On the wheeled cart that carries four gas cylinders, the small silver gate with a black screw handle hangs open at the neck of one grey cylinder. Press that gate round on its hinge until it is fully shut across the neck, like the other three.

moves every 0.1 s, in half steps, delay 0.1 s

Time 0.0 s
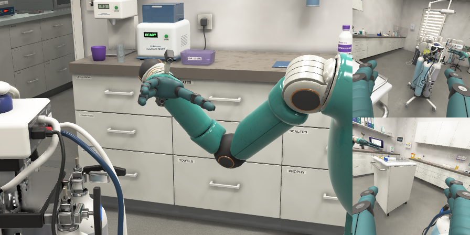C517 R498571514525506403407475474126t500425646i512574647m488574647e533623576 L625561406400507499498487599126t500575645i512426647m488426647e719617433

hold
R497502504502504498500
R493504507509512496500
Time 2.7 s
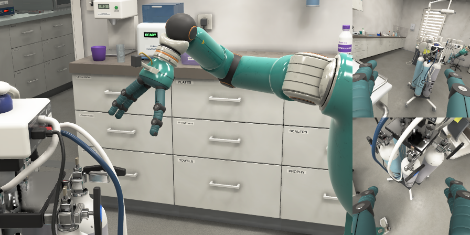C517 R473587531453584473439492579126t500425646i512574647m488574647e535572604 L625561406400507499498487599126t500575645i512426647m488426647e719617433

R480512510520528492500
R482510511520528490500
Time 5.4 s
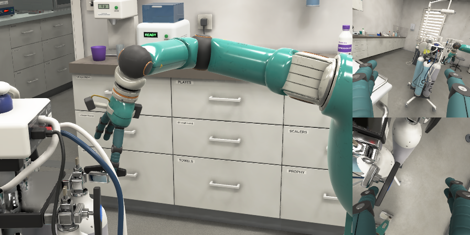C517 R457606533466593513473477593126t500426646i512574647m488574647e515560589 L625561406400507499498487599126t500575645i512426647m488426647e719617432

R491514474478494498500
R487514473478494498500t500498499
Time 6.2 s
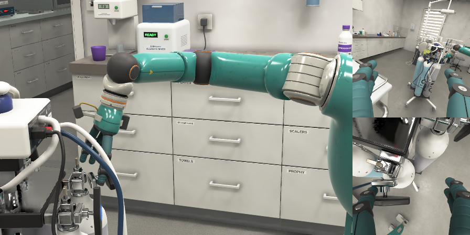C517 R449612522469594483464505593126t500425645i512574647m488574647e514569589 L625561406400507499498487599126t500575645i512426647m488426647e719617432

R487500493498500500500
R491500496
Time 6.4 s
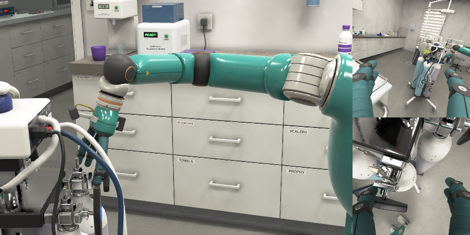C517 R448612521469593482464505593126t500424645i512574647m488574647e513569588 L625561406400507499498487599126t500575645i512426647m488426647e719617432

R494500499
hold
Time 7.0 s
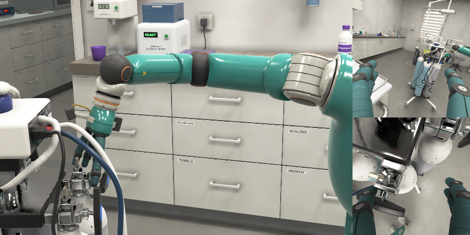C517 R447612521469593482463506593126t500423645i512574647m488574647e513569587 L625561406400507499498487599126t500575645i512426647m488426647e719617432

R500494502
R502486502
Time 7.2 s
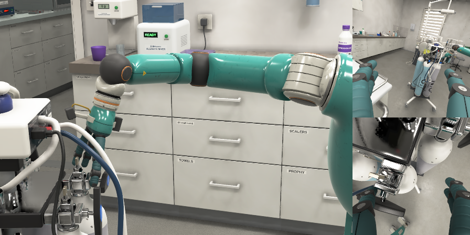C517 R447611521469593482463506593126t500424645i512574647m488574647e513569587 L625561406400507499498487599126t500575645i512426647m488426647e719617432

R503476507t500502500
R502468513500502500500
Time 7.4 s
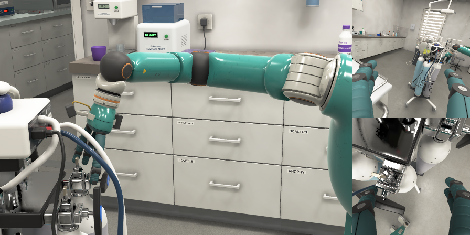C517 R447609522469593482464506593126t500425646i512574647m488574647e513568588 L625561406400507499498487599126t500575645i512426647m488426647e719617432

R504462523
R509458536t500499500
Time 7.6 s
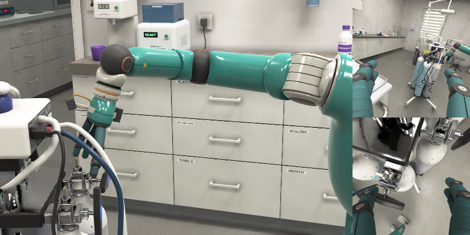C517 R447604524469593482464506593126t500426646i512574647m488574647e514567589 L625561406400507499498487599126t500575645i512426647m488426647e719617432

R515458556
R523460570
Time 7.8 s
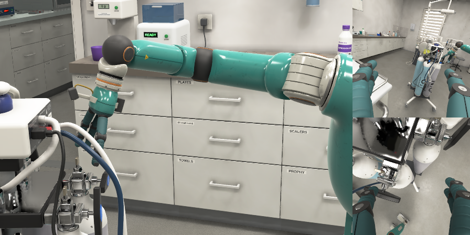C517 R449600530469593482464506593126t500425646i512574647m488574647e517567592 L625561406400507499498487599126t500575645i512426647m488426647e719617432

R528468575
R529476569
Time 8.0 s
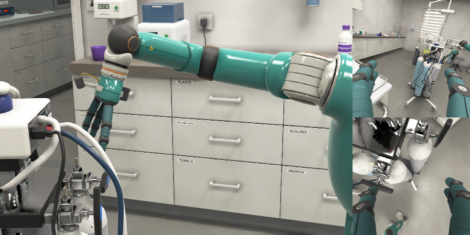C517 R452596538468593482464506593126t500425646i512574647m488574647e522567596 L625561406400507499498487599126t500575645i512426647m488426647e719617432

R524484554
R517492538
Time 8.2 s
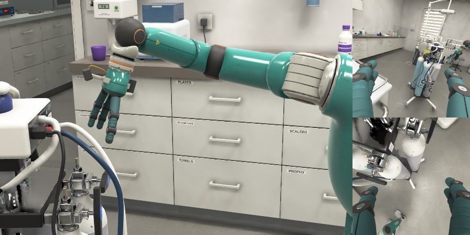C517 R455594545468593482464506593126t500425646i512574647m488574647e527567599 L625561406400507499498487599126t500575645i512426647m488426647e719617432

R511496518
R503498505
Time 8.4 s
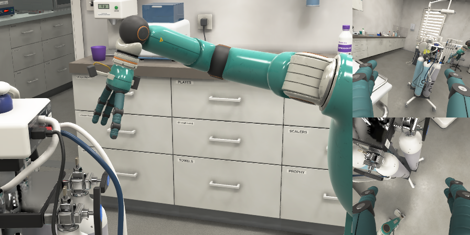C517 R456593547468593482464506593126t500425646i512574647m488574647e529567600 L625561406400507499498487599126t500575645i512426647m488426647e719617432

hold
hold
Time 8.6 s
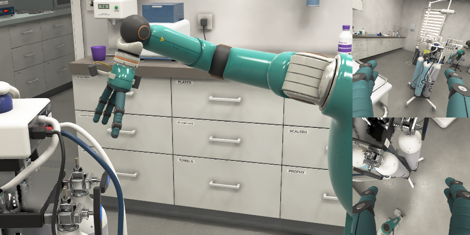C517 R456593547469593482464506593126t500425646i512574647m488574647e529567600 L625561406400507499498487599126t500575645i512426647m488426647e719617432

hold
hold
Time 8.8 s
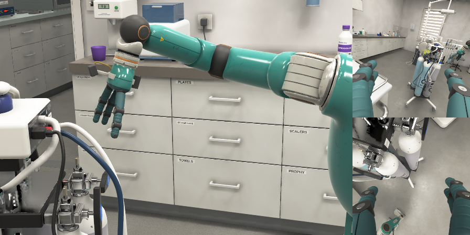C517 R456593547469593482464506593126t500425646i512574647m488574647e529567600 L625561406400507499498487599126t500575645i512426647m488426647e719617432

hold
hold
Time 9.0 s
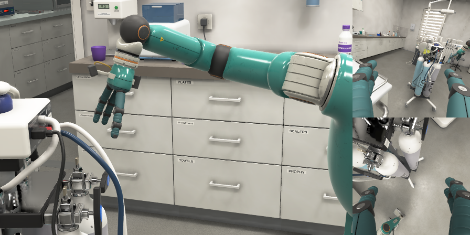C517 R456593547469593482464505593126t500425646i512574647m488574647e529567600 L625561406400507499498487599126t500575645i512426647m488426647e719617432

hold
hold
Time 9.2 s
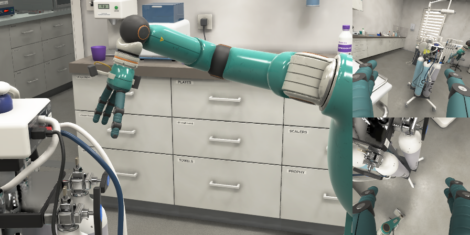C517 R456593547469593482464506593126t500425646i512574647m488574647e528567600 L625561406400507499498487599126t500575645i512426647m488426647e719617432

done
